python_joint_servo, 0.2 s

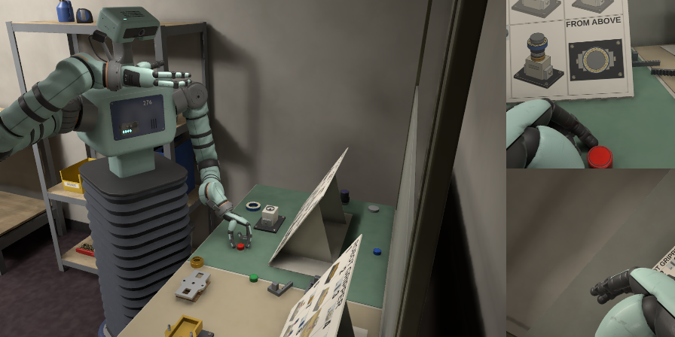R joints 69 64 -27 104 -89 47 -96, 492 -93 1446, -10 99 5, 97 10 -22, 81, tips 13 -10 103, 18 89 104, 3 90 105. L joints 4 12 -31 104 -6 -75 126, 454 130 862, 49 -40 -78, -63 -78 0, 17, tips 13 -18 105, 13 -60 106, 5 -36 62. Torso joints 349. Base. Camera 1325 -565 1589, -70 60 -38, 65 76 0
right.servo_j([1.210, 1.110, -0.473, 1.808, -1.549, 0.814, -1.675])
right.gripper.move(0.081)
right.move_thumb(0.013, -0.010, 0.103)
right.move_index(0.018, 0.089, 0.104)
right.move_middle(0.003, 0.090, 0.105)
left.servo_j([0.068, 0.201, -0.533, 1.822, -0.106, -1.316, 2.192])
left.gripper.move(0.017)
left.move_thumb(0.013, -0.018, 0.105)
left.move_index(0.013, -0.060, 0.106)
left.move_middle(0.005, -0.036, 0.062)
torso.move(0.349)
base.move(0.000, 0.000, 0.000)

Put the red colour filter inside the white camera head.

left.gripper.move(0.011)
left.move_thumb(0.013, -0.023, 0.105)
left.move_index(0.013, -0.054, 0.106)
base.move(0.000, 0.000, -0.001)
